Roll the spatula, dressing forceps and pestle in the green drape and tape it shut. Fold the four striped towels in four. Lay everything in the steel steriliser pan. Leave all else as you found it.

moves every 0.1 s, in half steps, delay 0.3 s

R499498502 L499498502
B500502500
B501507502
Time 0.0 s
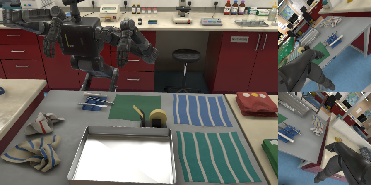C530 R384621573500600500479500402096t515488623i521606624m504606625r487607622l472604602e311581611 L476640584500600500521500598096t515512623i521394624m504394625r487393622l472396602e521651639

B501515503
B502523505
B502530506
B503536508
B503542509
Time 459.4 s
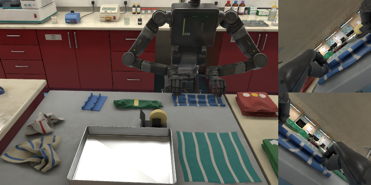C530 R558671537496562421504421438000t512546621i518555625m503555624r488550622l472552609e487654624 L610671535496562421508579561000t516454622i522442625m503446624r488449622l472447609e691648602

R500486493 L500488496
R500484493 L501484491
R499482490 L500482488
R498484487498500499500 L499484486
R499488486 L499488486
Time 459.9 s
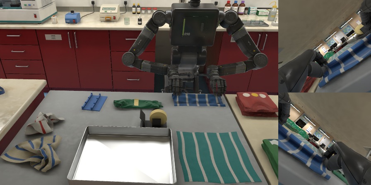C530 R558669536496562421504422438000t512546621i518555625m503555624r488550622l472552609e487653623 L610669534496562421508579561000t516454622i522442625m503446624r488449622l472447609e691648602

R500494484 L500492484500498500500e496494486
R499498481 L499496481
R500498477 L499498478
R498498476 L498500476
R499500478 L500500477
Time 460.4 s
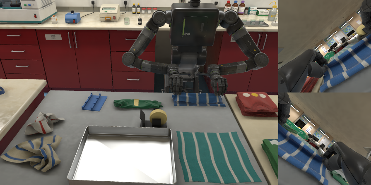C530 R558666532497561421504421439000t512546621i518555625m503555624r488550622l472552609e488653621 L610666530497562421507579561000t516454622i522442625m503446624r488449622l472447609e691647599

R498502483 L499500481
R500504488 L501504487
R500506493 L501508494
R499510497 L500510500
R500512500 L499512502
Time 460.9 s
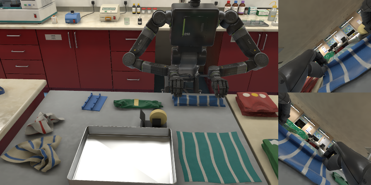C530 R558667527497561421504421439000t512546621i518555625m503555624r488550622l472552609e489653619 L610667525497562421507579561000t516454622i522442625m503446624r488449622l472447609e690646597

R501514503 L500514500
R501512503 L500512500
R500508500e498496496 L499508502
hold
hold
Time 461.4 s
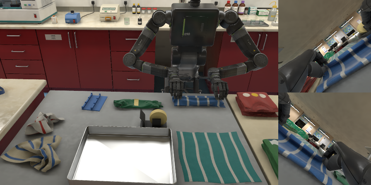C530 R558670527497561421504421439000t512546621i518555625m503555624r488550622l472552609e490654619 L610670524497562421507579561000t516454622i522442625m503446624r488449622l472447609e689647597

hold
hold
hold
L502498501
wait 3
R499498502t507525487i502482493m502492497l500501500 L499498502t503475487i498520492m501507497r500499500l500499500
Rt505512495i502490496m501496499r500504500l500504501 L499496502t501489495i498512496m501502499r500496500l500496500
R499496502t503495501i502501499m501502500r500508500l500508500 Lt498506501i497501499m501496501r500492500l501493500
Rt502491502i500503500m500502500 L500496500t497511503i496500500l500494500
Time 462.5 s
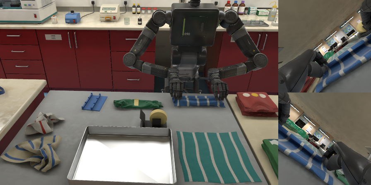C530 R558671527497561421504421439000t512546621i518555625m503555624r488550622l472552609e489653618 L610670525497562421507579561000t516454622i522442625m503446624r488449622l472447609e689647598

R502496501t502485502i500508500m500507500r500509500l500507500 L500496500t498518503i498495499m500491501r500492500l501493500
R502496501t501490502i500505501m500504501r500504500 L501494503t499511502i499497500m500496501r500497500l500497500
R501494503504498500500t500493501i500505501m500505501r500505500l500506500 L501494503503500499500t500507501i499494500m500495501r500495500l500494500
R500494504509498501500i500502500m500503500r500503500 L500496504507500500500t501501500i500497500m500498500r500497500l500497500
R500492504514500499500t500496500i500504500m500504500r500505500l500505500 L500494504513500498500t501503500i500495500m500496500r500495500l500495500
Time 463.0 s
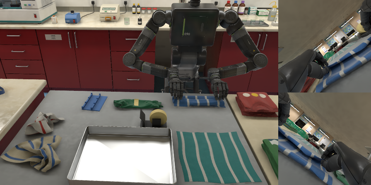C530 R558670527496561421504421439008t515536624i521559625m504559625r488559622l472560609e489653618 L610670525497562421507579561007t515464624i521442625m504441625r488441622l472439609e689647598

R500492504517502498500t500499500i500501500m500502500r500502500l500502500 L501492505517500498500t500501500i500499500m500499500r500498500l500498500e507486488
R499488506522500499500t500495500i500506500m500506500r500506500l500506500 L501488505523500500500t500506500i500494500m500494500r500494500l500494500
R499488506526500499500t500498500i500502500m500502500r500502500l500502500 L501486505526500499500t500502500i500498500m500498500r500498500l500498500
R501486503531500499500t500493500i500507500m500506500r500506500l500506500 L501484503531500499500t500507500i500493500m500494500r500494500l500493500
R501484498531500499500t500498500i500501500m500501500r500501500l500502500 L498484499532500497500t500502500i500499500m500499500r500499500l500498500
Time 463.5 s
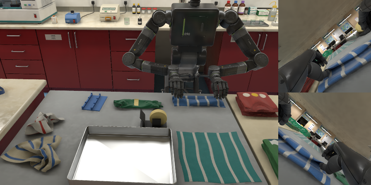C530 R558669528497568426504426432022t515528624i521565626m504565625r488566622l472568609e488652617 L610669526497567426508574567021t515471625i521435625m504435625r488434622l472433609e690646597

R500482496533500498500t500495500i500505500m500505500r500505500l500505500 L499484495533500498500t500506500i500495500m500495500r500495500l500495500
R500484496535500499500t500498500i500501500m500502500r500502500l500502500 L499482495533500498500t500502500i500499500m500498500r500499500l500499500
R500482496535500499500t500496500i500504500m500505500r500504500l500504500e503474455 L500482496535500499500t500505500i500496500m500495500r500495500l500496500
R500482496535500499500t500498500i500502500m500502500r500501500l501501500e504472454 L500482496536500498500t500501500i500499500m500498500r500498500l500498500
R500480493536500498500t500496500i500504500m500503500r500503500l501503500 L500480493536500498500t500504500i500496500m500497500r500496500l500496500
